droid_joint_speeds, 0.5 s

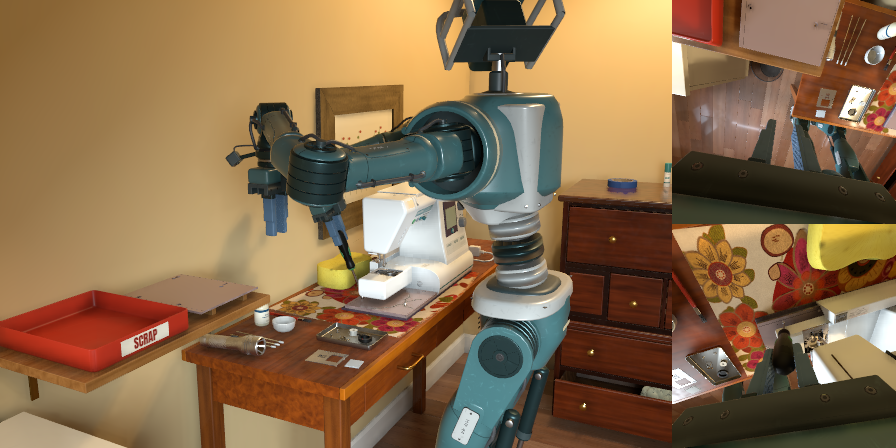R joints 87 23 -104 66 -83 94 -138, 509 -185 950, -28 -18 -94, 3 -98 18, 25. L joints 81 77 -68 123 95 -102 46, 357 329 1098, 0 0 -100, -1 -100 0, 23. Torso joints 472. Base. Camera -393 1389 1382, 49 -85 -21, -87 -50 -2

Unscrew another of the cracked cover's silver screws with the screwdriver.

[0.00, 0.00, 0.03, 0.02, -0.02, 0.03, -0.44, 1.00, 0.00, 0.00, 0.00, 0.00, 0.00, 0.00, 0.00, 0.79, 0.000, 0.000, 0.000, 0.000]
